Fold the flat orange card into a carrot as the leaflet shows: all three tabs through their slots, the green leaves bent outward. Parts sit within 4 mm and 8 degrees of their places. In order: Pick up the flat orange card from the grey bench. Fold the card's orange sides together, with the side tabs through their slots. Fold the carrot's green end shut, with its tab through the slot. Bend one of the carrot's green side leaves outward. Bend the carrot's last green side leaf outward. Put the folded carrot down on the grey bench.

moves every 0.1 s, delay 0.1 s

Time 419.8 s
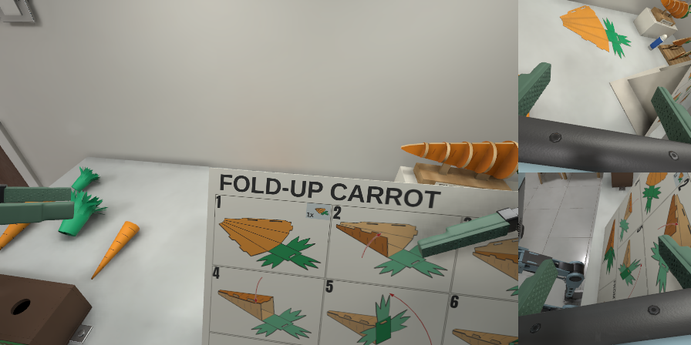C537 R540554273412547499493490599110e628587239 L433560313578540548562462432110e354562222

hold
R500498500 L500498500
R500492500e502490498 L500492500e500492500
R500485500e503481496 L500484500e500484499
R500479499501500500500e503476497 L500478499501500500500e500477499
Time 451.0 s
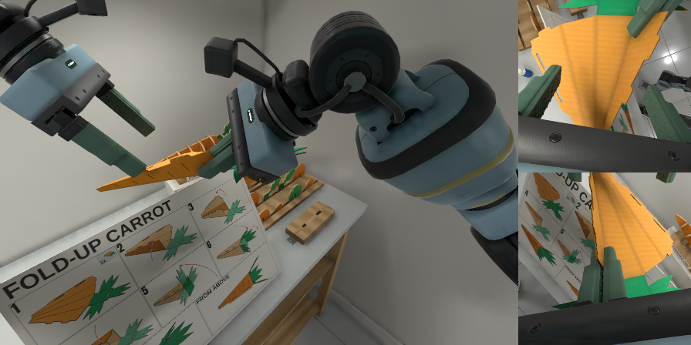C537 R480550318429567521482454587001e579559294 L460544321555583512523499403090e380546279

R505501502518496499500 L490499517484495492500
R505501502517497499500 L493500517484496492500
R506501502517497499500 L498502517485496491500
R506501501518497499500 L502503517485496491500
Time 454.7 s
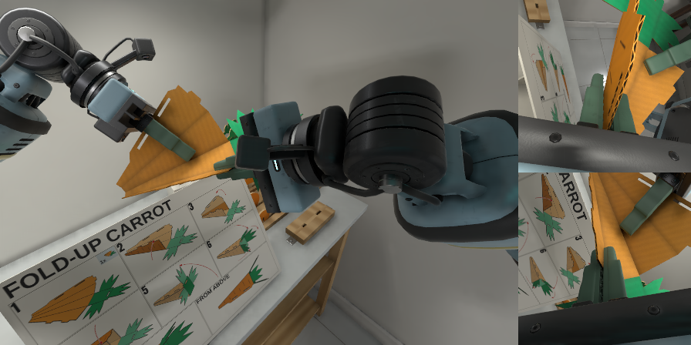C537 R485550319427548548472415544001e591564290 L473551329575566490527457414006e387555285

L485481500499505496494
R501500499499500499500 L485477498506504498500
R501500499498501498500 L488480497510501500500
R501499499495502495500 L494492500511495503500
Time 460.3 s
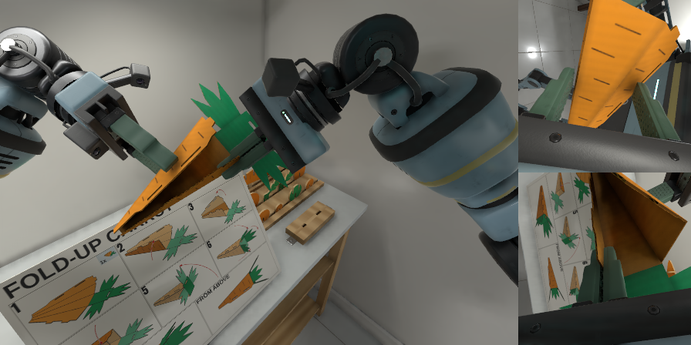C537 R487550318426567499444438555001e583562293 L474546309579547461518421441064e384558282

L505506500501499501490
L504505501501499501500
L503504501501499501500
L502503501
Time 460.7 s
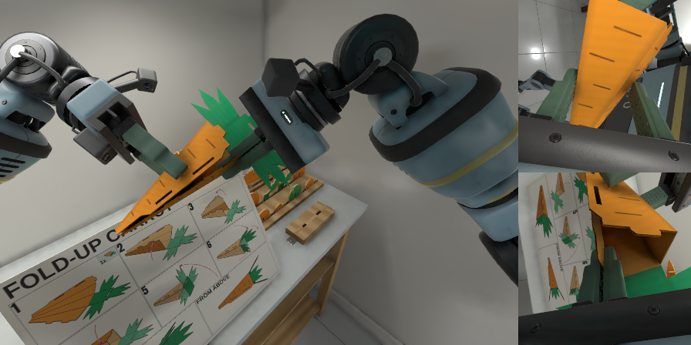C537 R487550318426567499444438555001e583562293 L475548309579549462520422441054e384559282

hold
hold
L500500500500500500493
L500500500500500500495
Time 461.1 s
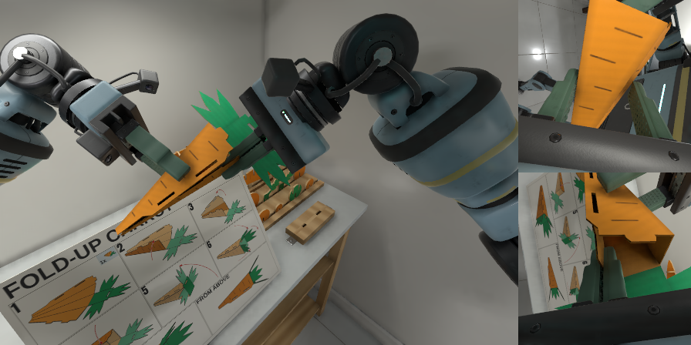C537 R487550318426567499444438555001e583562293 L476549309579549463520422440048e385559282

hold
hold
hold
hold
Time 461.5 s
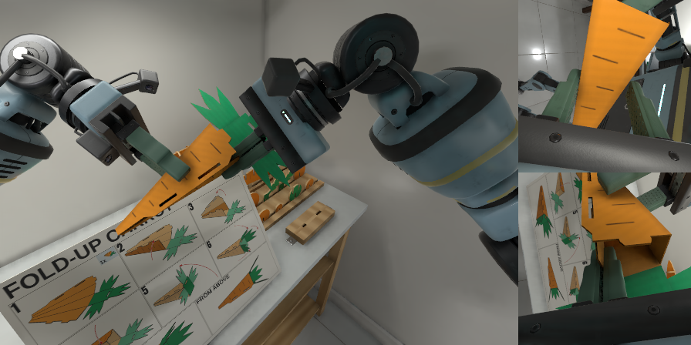C537 R487550318426567499444438555001e583562293 L476549309579549463520422440050e385559282

L500501501
L500503502500500500490
L500503502500500500490
L500501501500500501490
hold
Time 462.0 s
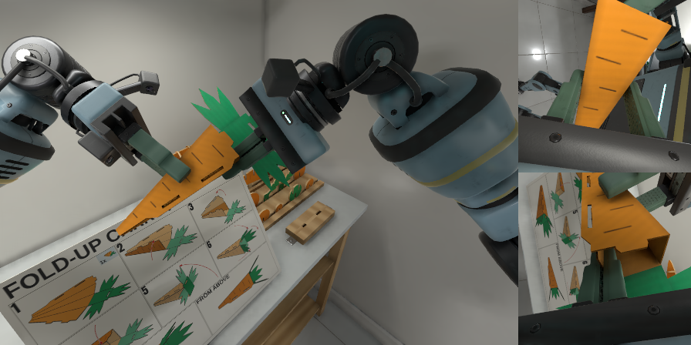C537 R487550318426567499444438555001e583562293 L476549310579549462520422440044e385560283

hold
hold
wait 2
L501500499500499501510
L501498498500499501506
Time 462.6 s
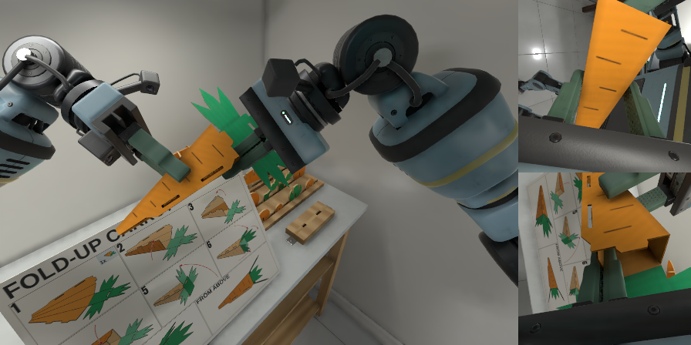C537 R487550318425567499444438555001e583562293 L476549310579549462520422440043e385559283

hold
L500499500500500500500
L500500500
hold
hold
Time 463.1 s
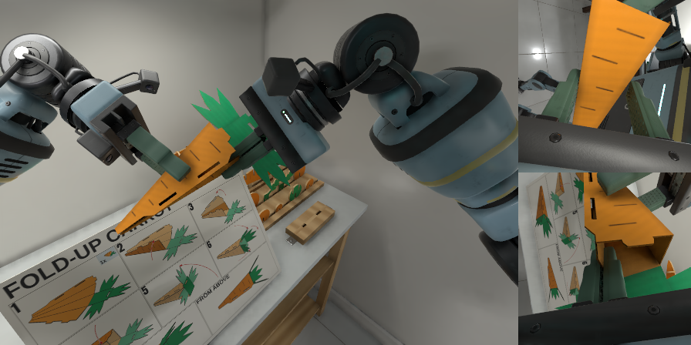C537 R487550318425567499444438555001e583562293 L476549310579549462520422440050e385559283

hold
L500501501
L500503502500500500490
L499503502500500500490
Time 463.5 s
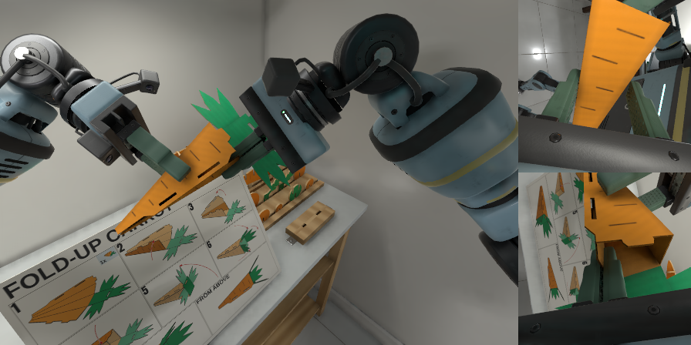C537 R487550318426567499444438555001e583562293 L476549310579549462520422440050e385559283

L500501501500500500490
L500500500
hold
hold
L500500500500500501540
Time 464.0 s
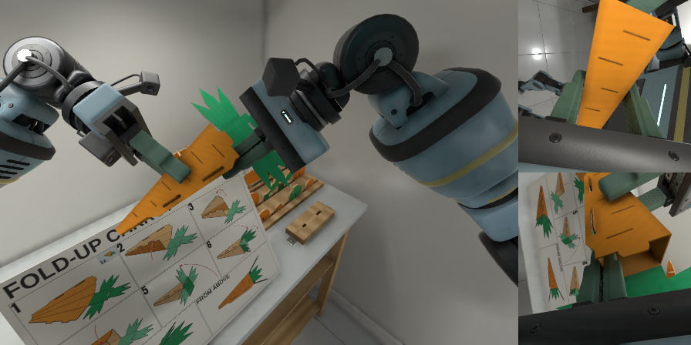C537 R487550318425567499444438555001e583562293 L476549310579549462520422440040e385560283

L500500500500500501540
L500500500500500500540
L500500500500500500530
hold
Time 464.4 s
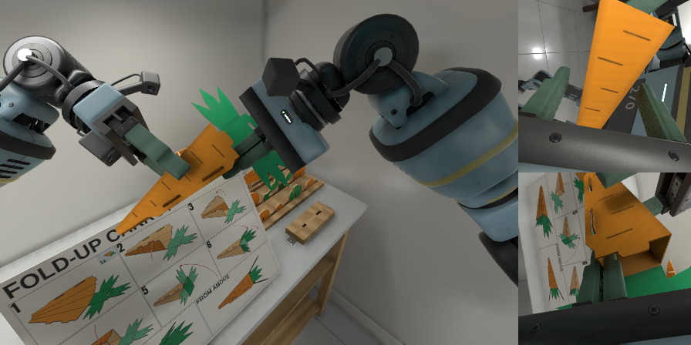C537 R487550318425567499444438555001e582562293 L476549310578549462520422440080e385559283

hold
R500500500499500499500
R500500499497501499500 L499499500498501500500
R499499499493504499500 L499496502501499500500
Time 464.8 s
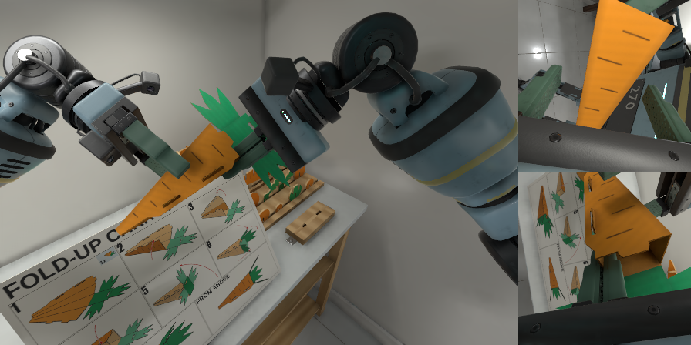C537 R487550318426567498443439556001e582562293 L476549310578549462520422440089e385559283

R498498498489506499500 L499494505509496502500
R497498497486507498500 L498492506515494503500
R497498496484508497500 L498493506516494504500
R498498497484508497500 L497495505516494504500
